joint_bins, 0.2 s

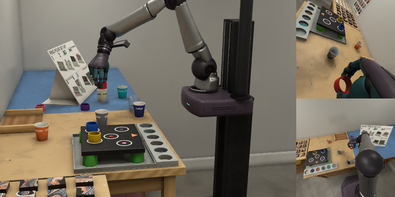R joints -10 27 -35 97 57 68 -108, 527 -25 982, 0 -1 -100, 50 87 -1, 36, tips 15 20 124, 24 70 126, 7 71 125, -10 43 56, -22 41 51. Torso joints 629. Base. Camera 686 1822 1399, -19 -95 -25, -98 19 1

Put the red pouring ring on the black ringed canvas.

106 125 135 130 129 113 143 56 128 128 128 128 128 128 128 128 128 128 128 128 128 128 128 128 128 128 128
